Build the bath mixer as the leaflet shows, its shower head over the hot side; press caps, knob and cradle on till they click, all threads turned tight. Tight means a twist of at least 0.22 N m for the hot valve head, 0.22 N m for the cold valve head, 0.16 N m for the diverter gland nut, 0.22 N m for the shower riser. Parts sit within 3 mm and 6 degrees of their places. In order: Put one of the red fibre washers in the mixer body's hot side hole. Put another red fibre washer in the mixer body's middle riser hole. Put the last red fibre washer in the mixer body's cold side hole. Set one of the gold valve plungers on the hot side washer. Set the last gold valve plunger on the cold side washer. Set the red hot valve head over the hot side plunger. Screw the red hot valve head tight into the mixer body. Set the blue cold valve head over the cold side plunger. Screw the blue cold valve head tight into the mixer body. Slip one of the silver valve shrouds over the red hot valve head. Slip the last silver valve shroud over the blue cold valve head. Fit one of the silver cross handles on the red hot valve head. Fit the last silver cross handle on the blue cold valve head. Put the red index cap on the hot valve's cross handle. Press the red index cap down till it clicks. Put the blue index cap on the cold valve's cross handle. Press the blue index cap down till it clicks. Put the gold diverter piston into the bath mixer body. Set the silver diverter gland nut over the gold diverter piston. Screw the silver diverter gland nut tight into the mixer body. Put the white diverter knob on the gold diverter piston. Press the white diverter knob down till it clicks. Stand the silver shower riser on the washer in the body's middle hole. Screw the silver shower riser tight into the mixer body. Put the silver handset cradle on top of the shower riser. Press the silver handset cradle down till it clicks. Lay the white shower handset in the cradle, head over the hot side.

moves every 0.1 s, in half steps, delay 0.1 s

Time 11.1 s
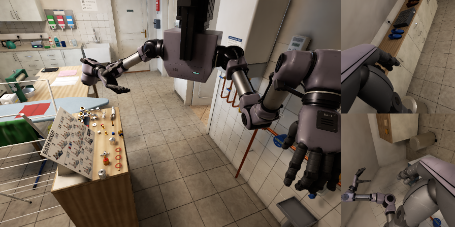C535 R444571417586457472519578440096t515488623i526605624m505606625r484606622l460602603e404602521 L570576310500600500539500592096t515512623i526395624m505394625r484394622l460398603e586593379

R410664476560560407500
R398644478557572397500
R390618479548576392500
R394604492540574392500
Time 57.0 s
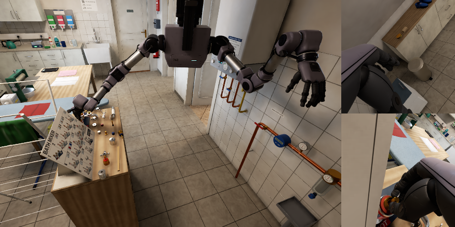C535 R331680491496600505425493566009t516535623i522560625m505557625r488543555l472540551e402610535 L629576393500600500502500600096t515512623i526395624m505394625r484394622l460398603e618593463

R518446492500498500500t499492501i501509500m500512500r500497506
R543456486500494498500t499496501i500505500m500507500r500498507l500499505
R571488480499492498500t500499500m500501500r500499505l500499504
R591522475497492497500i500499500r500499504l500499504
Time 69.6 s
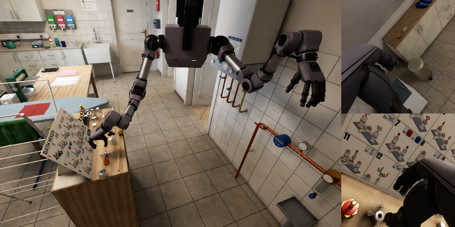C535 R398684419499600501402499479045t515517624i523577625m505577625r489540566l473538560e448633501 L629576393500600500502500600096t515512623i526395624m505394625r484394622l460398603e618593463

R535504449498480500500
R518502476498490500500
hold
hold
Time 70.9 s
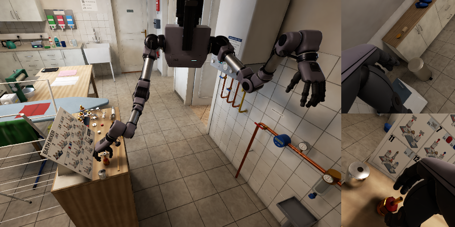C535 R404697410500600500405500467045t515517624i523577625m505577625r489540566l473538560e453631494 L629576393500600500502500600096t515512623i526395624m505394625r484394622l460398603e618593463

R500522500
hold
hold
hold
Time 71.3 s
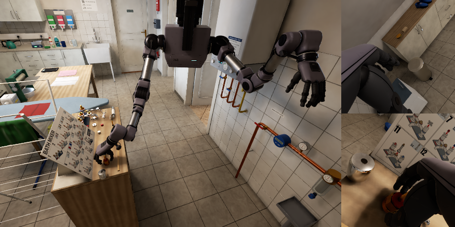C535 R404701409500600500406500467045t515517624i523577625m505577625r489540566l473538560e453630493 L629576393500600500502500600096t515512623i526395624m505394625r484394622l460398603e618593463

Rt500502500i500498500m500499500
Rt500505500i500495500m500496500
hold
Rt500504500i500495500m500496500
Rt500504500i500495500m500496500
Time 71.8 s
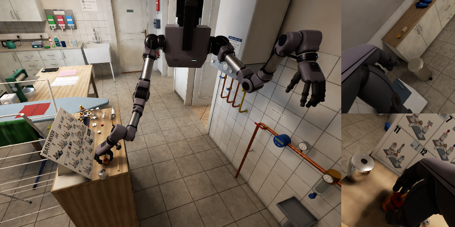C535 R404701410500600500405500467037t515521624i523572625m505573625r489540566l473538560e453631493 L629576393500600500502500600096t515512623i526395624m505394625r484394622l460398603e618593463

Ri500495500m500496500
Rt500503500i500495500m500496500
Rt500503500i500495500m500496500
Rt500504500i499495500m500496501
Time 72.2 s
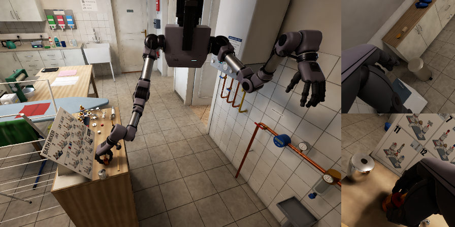C535 R404701410500600500405500467028t515524624i522567626m505569625r489540566l473538560e453631493 L629576393500600500502500600096t515512623i526395624m505394625r484394622l460398603e618593463

Rt500499500i500500499m500496501
Ri500500499m500496500
Rm500494500
Rt500509498i500495499m500496498l500500499
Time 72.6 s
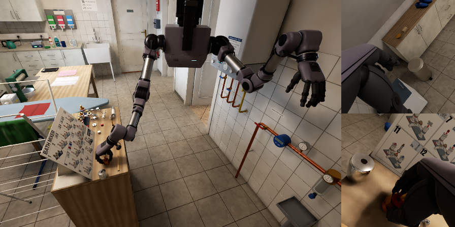C535 R404701410500600500405500467028t515523624i522566625m505565626r489540566l473538560e453631493 L629576393500600500502500600096t515512623i526395624m505394625r484394622l460398603e618593463

Rt501516496i499492498m500495497r500500497l500500497
R500496500t500512498i499494499m500497498
R500478500t501512498i500494499m500495498r500500497
R497456505500502500500t501514497i499493499m500494498r500500497l500500498
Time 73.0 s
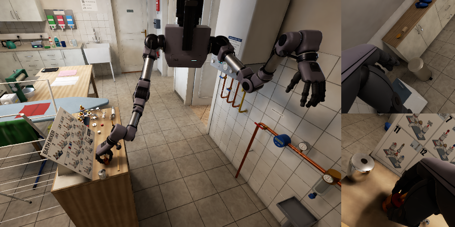C535 R404700410500600500405500467024t515525624i522565625m505565625r489540563l473538557e453631494 L629576393500600500502500600096t515512623i526395624m505394625r484394622l460398603e618593463

R485444527500510500500t502515496i499492498m500493497l500500498
R470440556500520498500t502516496m500492497r500500497l500500498
R457446582500526500500t502518495i499490497m500491496r500501497l500500498
R452452593500530500500t502519495i499489497m500490496l500501498
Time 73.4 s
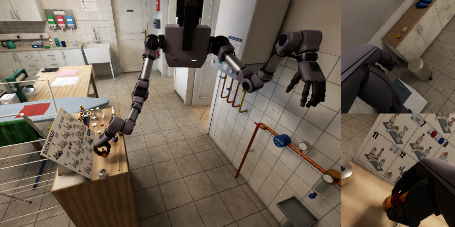C535 R400689418500600500403500477023t515526624i522565625m505565625r489540560l473538555e450634500 L629576393500600500502500600096t515512623i526395624m505394625r484394622l460398603e618593463

R449458599502532500500t502520494r500501498l500501498
R445458598502534500500r500501498l500501498
R441460599502534500500t502521494l500501498
R437464596500534500500
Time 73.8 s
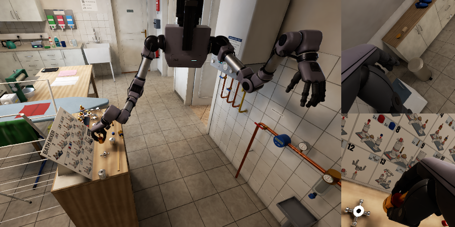C535 R390680438500600500400500500023t515526624i522564625m505564625r488541557l473539552e438635516 L629576393500600500502500600096t515512623i526395624m505394625r484394622l460398603e618593463

R429468596500534500500r500501499l500501499
R422472592502534500500
R415476584502532499500
R410478581502532500500
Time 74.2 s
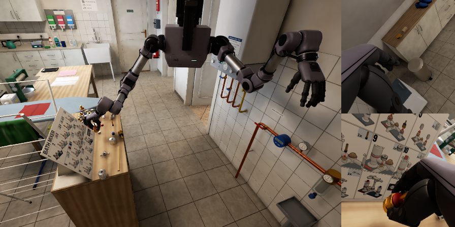C535 R375675458500600500403500524023t515526624i522564625m505564625r488542556l472540551e421628531 L629576393500600500502500600096t515512623i526395624m505394625r484394622l460398603e618593463

R409482576502530500500
R408486572500528500500
R403488569500528500500
R403490569500528500500
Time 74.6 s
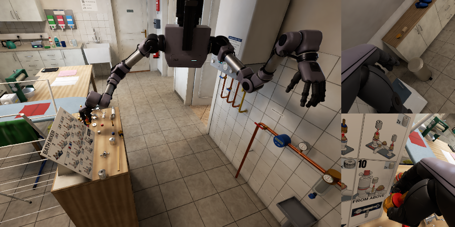C535 R356671473500600500410500544023t515526624i522564625m505564625r488542556l472540551e403611541 L629576393500600500502500600096t515512623i526395624m505394625r484394622l460398603e618593463

R401490568502530500500
R406490565502528500500
R423492553500522500500
R444492542500516500500
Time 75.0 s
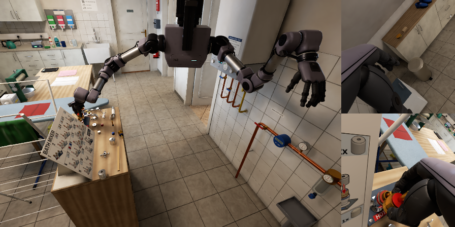C535 R334670488501600500422500562023t515526624i522564625m505564625r488542556l472540551e393595542 L629576393500600500502500600096t515512623i526395624m505394625r484394622l460398603e618593463

R472496522
hold
R500500500
hold
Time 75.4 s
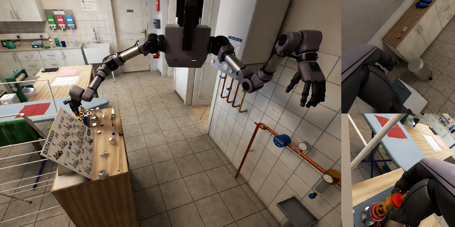C535 R331669491501600500424501565023t515526624i522564625m505564625r488542556l472540551e392594542 L629576393500600500502500600096t515512623i526395624m505394625r484394622l460398603e618593463

R500500500500502502500
R500504498498502508500
R500510498495500513500
R502518499
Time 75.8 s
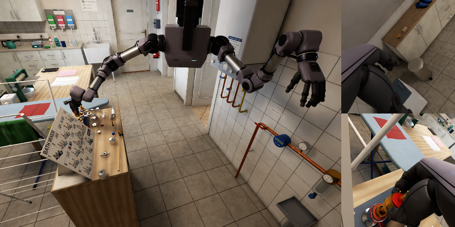C535 R330671491496600498425498566023t515526624i522564625m505564625r488542556l472540551e393596542 L629576393500600500502500600096t515512623i526395624m505394625r484394622l460398603e618593463

R500522500t503520494i499488496m500491497r500501500
R500524498
R500524500
R500522500
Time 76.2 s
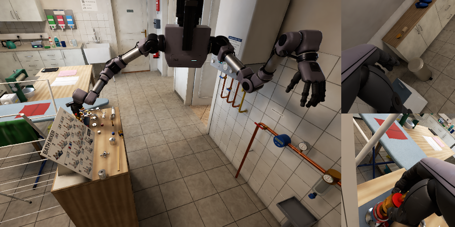C535 R330676491494600498424497565023t515526624i522564625m505564625r488543556l472540551e396602541 L629576393500600500502500600096t515512623i526395624m505394625r484394622l460398603e618593463

R500522500
R498522500
R500520500
R500512498
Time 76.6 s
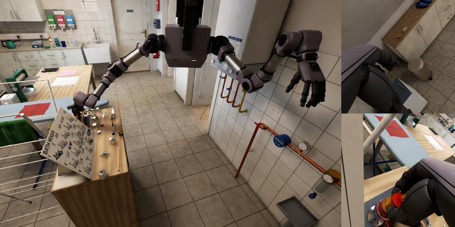C535 R330680491495600498424498565023t515526624i522564625m505564625r488543556l472540551e399606540 L629576393500600500502500600096t515512623i526395624m505394625r484394622l460398603e618593463

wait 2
Rt502515496i499491497m500493497
R500498500t500505499i500497499m500498499
Rt500499500i500501500m500501500
hold
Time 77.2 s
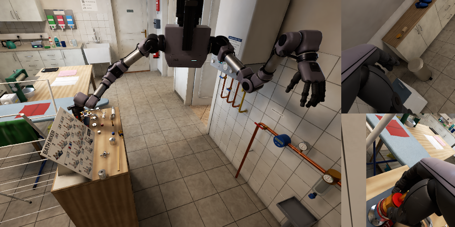C535 R330681491494600498424497565024t515526624i522565625m505565626r488543556l472540551e400607539 L629576393500600500502500600096t515512623i526395624m505394625r484394622l460398603e618593463

Rt500499500
R500496500t500499500i500501500m500501500
R500474500t500497500i500503500m500503500
R500448498t500494500i501508500m500508500r500499503l500499502
R507428489500492500500t500491500i501511499m500511499r500497506l501498505
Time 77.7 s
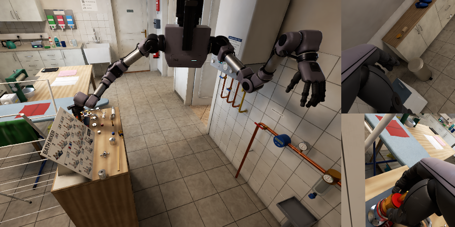C535 R330677491494600497424497565030t515523624i522568626m505568626r488543556l472540551e396602542 L629576393500600500502500600096t515512623i526395624m505394625r484394622l460398603e618593463

R522428477500482498500t500493500i501509500m500508499r500497507l501498506
R552456455506462493500t500497500i500504500r500498506l500499505
R576486432508444492500r500500504l500500504
R588502427506438491500r500500503
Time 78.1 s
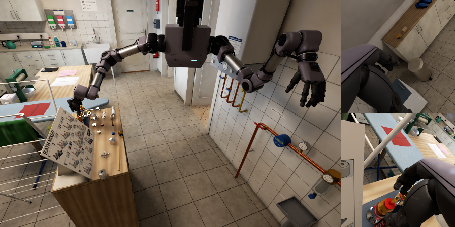C535 R335665486495600498416497554047t515516624i523578625m505577625r489540563l473538557e389585544 L628577393500600500502500600096t515512623i526395624m505394625r484394622l460398603e618593463

R586502428503436495500
R584502434501434496500
R586504437500434498500
R583502440500434500500
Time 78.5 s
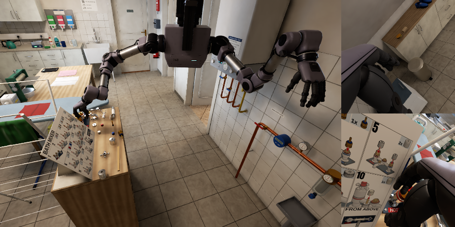C535 R356666470499600501400499504046t515516624i523577625m505578625r489540566l473538559e392592547 L629576393500600500502500600096t515512623i526395624m505394625r484394622l460398603e618593463

R582504444499436498500
R579502445499436498500
R581502446499434498500
R583504448498434500500
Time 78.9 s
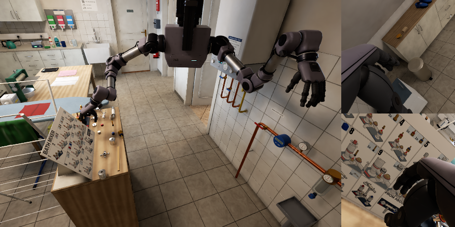C535 R373666458499600501409500458046t515516624i523577625m505578625r489540566l473538559e397601550 L629576393500600500502500600096t515512623i526395624m505394625r484394622l460398603e618593463

R582502452500434500500
R584502453500434498500
R586502451500434498500
R588502452499436498500
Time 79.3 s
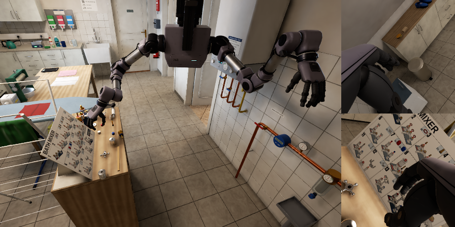C535 R389666449499600501435500424046t515516624i523577625m505578625r489540566l473538559e402609550 L629576393500600500502500600096t515512623i526395624m505394625r484394622l460398603e618593463

R597502450499434498500
R601502451500434500500
R605502450500436500500
R607502450500438498500
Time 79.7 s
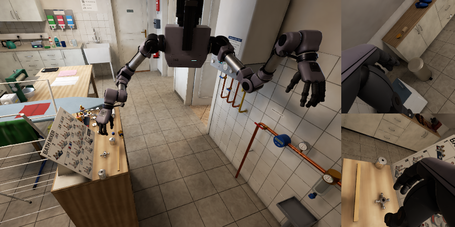C535 R408667438499600500476500403046t515516624i523577625m505578625r489540566l473538559e413621544 L629576393500600500502500600096t515512623i526395624m505394625r484394622l460398603e618593463

R607502452500440498500
R604500456500446500500
R599500458500450500500
R585500465500458500500
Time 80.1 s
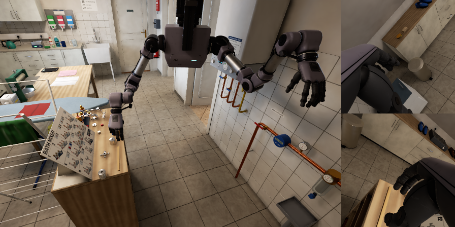C535 R433667427499600500522500403046t515516624i523577625m505578625r489540566l473538559e434636528 L629576393500600500502500600096t515512623i526395624m505394625r484394622l460398603e618593463

R560500474500470500500
R530502489500486500500
hold
R500500502
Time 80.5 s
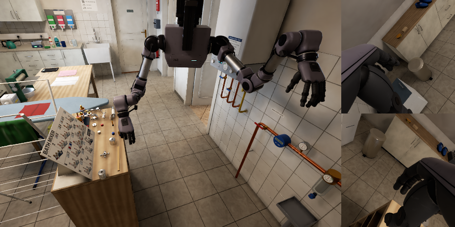C535 R444667423499600500540500408046t515516624i523577625m505578625r489540566l473538559e442638522 L629576393500600500502500600096t515512623i526395624m505394625r484394622l460398603e618593463

hold
hold
hold
B499499500
B496495501
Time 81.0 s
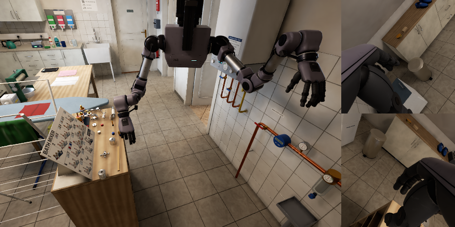C535 R444667423499600500540500408046t515516624i523577625m505578625r489540566l473538559e442638522 L629576393500600500502500600096t515512623i526395624m505394625r484394622l460398603e618593463

B491490503
B485485506
B480479508
B475474509
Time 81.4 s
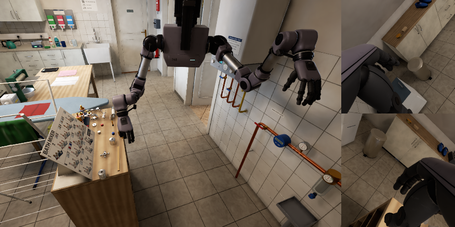C535 R441667426499600500541500409046t515516624i523577625m505578625r489540566l473538559e436638527 L626576399500600500501500600096t515512623i526395624m505394625r484394622l460398603e613593470

R498500499 B470469511
B466465512
B463460514
B459457515
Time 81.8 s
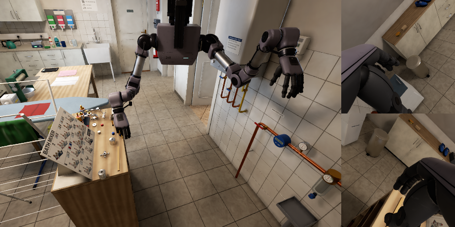C535 R433667435499600500543500410046t515516624i523577625m505578625r489540566l473538559e427638534 L619576413500600500498500600096t515512623i526395624m505394625r484394622l460398603e605593482

B456454516
B454452517
B453449517
B451447518
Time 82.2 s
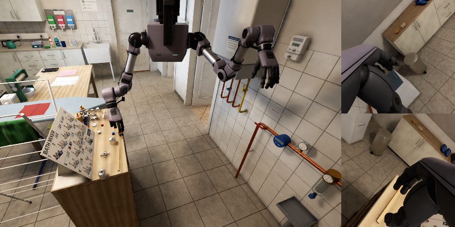C535 R417667451499600500548500412046t515516624i523577625m505578625r489540566l473538559e404638552 L604576439500600500493500600096t515512623i526395624m505394625r484394622l460398603e585593510

B449445519
B449446519
B450447519
B450447519
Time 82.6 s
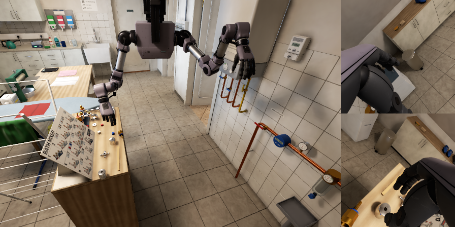C535 R400667467499600500552500415046t515516624i523577625m505578625r489540566l473538559e381638567 L587576465500600500488500599096t515512623i526395624m505394625r484394622l460398603e564593535

B450447518
B451448518
B453451517
B456454516
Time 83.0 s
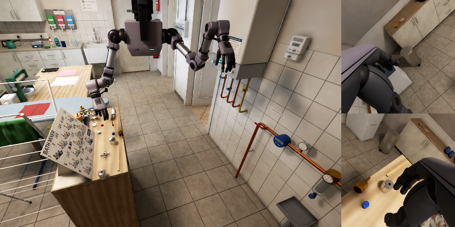C535 R383667481499600500557500418046t515516624i523577625m505578625r489540566l473538559e358638580 L570576489500600500482500598096t515512623i526395624m505394625r484394622l460398603e543593558

B461459514
B465462513
B468466512
B471469511
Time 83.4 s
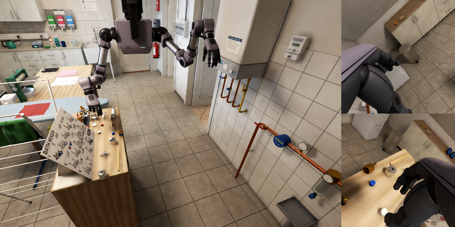C535 R368667492499600500560500420046t515516624i523577625m505578625r489540566l473538559e341638589 L555576508500600500478500598096t515512623i526395624m505394625r484394622l460398603e526593574

B475475509
B480480507
B485485505
B491490503
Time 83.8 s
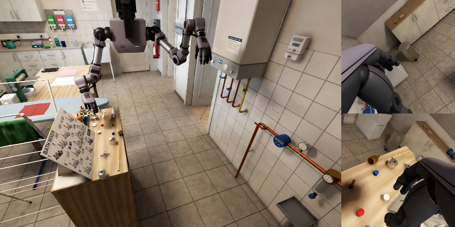C535 R360667498499600500562500422046t515516624i523577625m505578625r489540566l473538559e332638593 L546577518500600500476500597096t515512623i526395624m505394625r484394622l460398603e518593582

hold
hold
hold
hold
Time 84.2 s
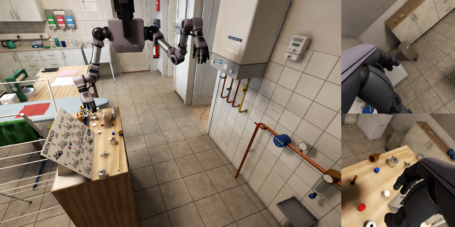C535 R358667499499600500563500422046t515516624i523577625m505578625r489540566l473538559e330638594 L544576520500600500476500597096t515512623i526395624m505394625r484394622l460398603e515593584

hold
R481500494
R458498488
R434498483
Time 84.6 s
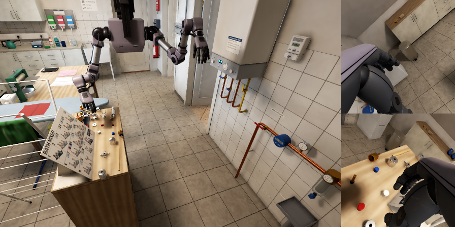C535 R354667498499600500563500422046t515516624i523577625m505578625r489540566l473538559e325636593 L544576520500600500476500597096t515512623i526395624m505394625r484394622l460398603e515593584

R419498480
R416498478
R419496477501500498500
R436498483
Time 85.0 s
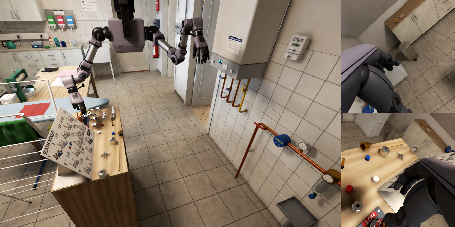C535 R340667494499600500563500422046t515516624i523577625m505578625r489540566l473538559e312630591 L544576520500600500476500597096t515512623i526395624m505394625r484394622l460398603e515593584

R457498487
R480500495
R492500498
hold
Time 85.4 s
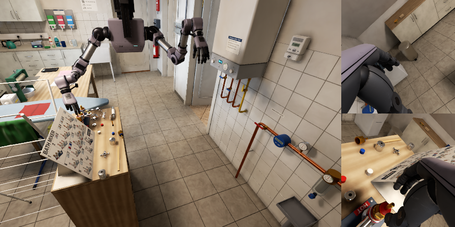C535 R332666492500600501563500422046t515516624i523577625m505578625r489540566l473538559e304624589 L544576520500600500476500597096t515512623i526395624m505394625r484394622l460398603e515593584

hold
R500518500
R500538500
R501550503500498500500
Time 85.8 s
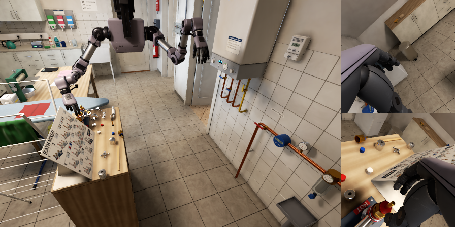C535 R331669492500600500563500422046t515516624i523577625m505578625r489540566l473538559e305624589 L544576520500600500476500597096t515512623i526395624m505394625r484394622l460398603e515593584

R499548502
R499546502
R499540502
R500524500
